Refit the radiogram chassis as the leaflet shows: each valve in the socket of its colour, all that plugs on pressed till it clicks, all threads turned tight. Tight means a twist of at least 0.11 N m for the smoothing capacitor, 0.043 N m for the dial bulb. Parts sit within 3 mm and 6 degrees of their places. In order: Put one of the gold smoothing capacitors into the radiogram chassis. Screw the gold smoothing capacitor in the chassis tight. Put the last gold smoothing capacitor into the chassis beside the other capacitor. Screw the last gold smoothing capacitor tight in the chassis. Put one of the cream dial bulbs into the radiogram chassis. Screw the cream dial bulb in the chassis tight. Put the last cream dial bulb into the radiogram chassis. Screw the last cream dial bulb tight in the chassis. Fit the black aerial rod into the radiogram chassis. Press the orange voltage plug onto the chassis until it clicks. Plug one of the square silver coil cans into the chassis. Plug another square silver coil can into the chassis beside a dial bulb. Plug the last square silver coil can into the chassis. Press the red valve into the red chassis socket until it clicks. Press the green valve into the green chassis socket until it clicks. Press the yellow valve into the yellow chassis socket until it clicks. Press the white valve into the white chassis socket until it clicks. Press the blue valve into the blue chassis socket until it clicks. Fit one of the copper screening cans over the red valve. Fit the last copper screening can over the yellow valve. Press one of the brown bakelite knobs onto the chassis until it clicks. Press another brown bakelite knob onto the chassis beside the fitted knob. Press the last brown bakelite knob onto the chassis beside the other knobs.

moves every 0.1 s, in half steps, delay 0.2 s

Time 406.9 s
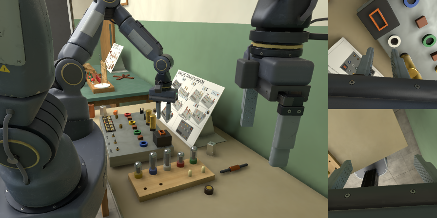C521 R540545328500600500500500400110e465468315 L506601479500600500403500525030e452488495

L562512402500408498500
L564512400500406498500
L562512402500408500500
L562514404500410500500
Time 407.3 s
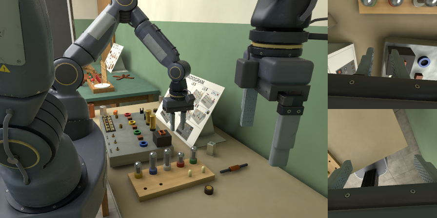C521 R540545328500600500500500400110e465468315 L518603461500600500405500468030e470491485

L560524406500412498500
L554534414500418498500
L540538436498438498500
L524534460498462498500
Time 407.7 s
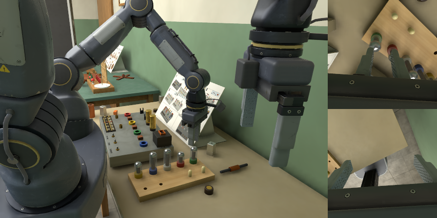C521 R540545328500600500500500400110e464468315 L533607438500600500452500412030e485495467

L510520482500480498500
L502506494
hold
hold
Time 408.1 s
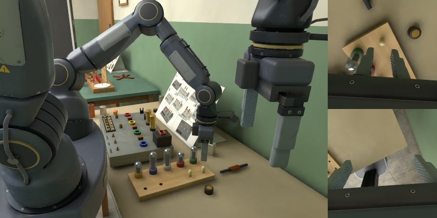C521 R540545328500600500500500400110e464468315 L540614428500600500483500401030e492500457

hold
hold
L498498502
L498498504
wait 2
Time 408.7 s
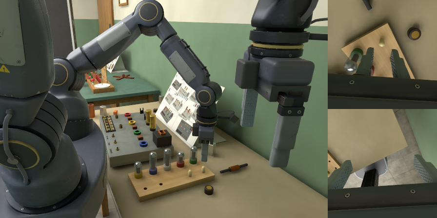C521 R540545328500600500500500400110e464468315 L540614428500600500483500401030e492500457

hold
L498528500
L500556500
L500568500500500502500
L498558500
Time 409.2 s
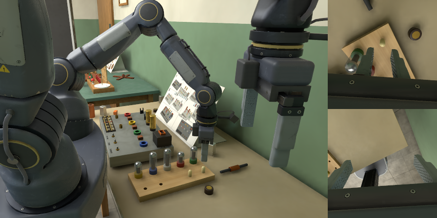C521 R540545328500600500500500400110e464468315 L540616428500600500483500401030e493501457

L498536500e514530504
Le504512508
hold
L498498500498500500478
